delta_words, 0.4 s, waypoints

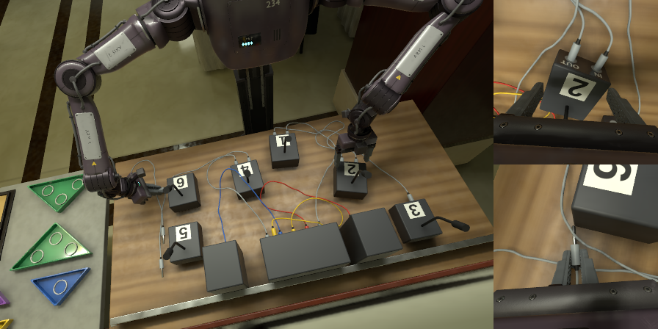R -432 960 408, 43 87 26, 52 0 -85, 13. L 290 877 459, 3 97 -23, 99 1 16, 94. Base. Camera 976, -8 88 46, 100 9 0

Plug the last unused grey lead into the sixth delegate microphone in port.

R down 2 away 1 tipaway 0 close 13 L left 8 away 16 tipaway 6 ccw 23 tipleft 2 close 69 B500500500
